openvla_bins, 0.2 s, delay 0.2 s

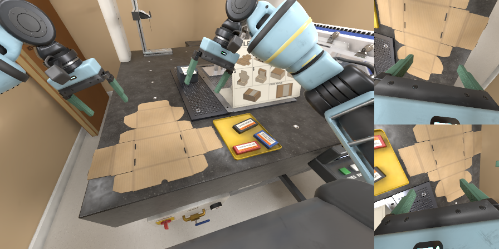R 56 -134 422, -37 74 55, -89 -13 -43, 110. L -254 -62 395, 26 62 74, -93 37 2, 110. Base. Head -14 46. Camera 400, 0 -70 -72

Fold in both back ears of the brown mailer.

116 125 125 134 134 122 255 128 128 128 128 128 128 255 128 128 128 128 128
